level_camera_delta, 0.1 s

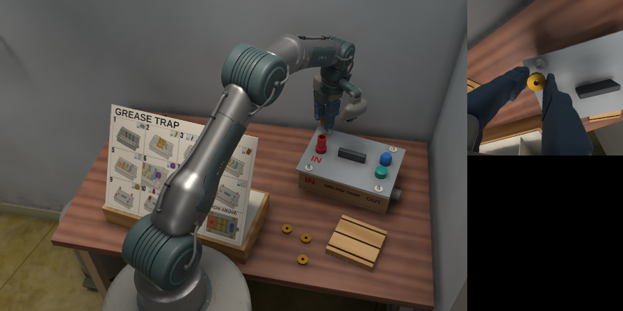R 222 1020 1105, -1 100 0, 51 0 -86, 27. Base. Camera 1197, -4 72 69, 100 6 0

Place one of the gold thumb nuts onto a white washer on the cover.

R501506501501493500494
